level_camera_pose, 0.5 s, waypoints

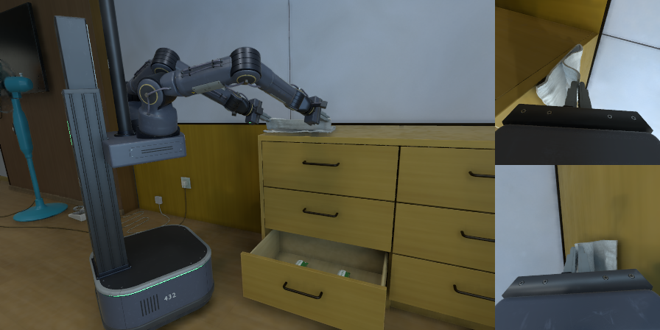R 343 118 1280, 72 42 55, -21 89 -40, 3. L 95 116 1403, 72 42 55, 21 -89 40, 3. Camera 921, -1 24 97, 100 5 0
R586529570572542555479589460003 L524529601572542555521411540003

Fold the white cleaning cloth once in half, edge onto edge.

R584536566567558546471578445000 L521534595567558546530422555000
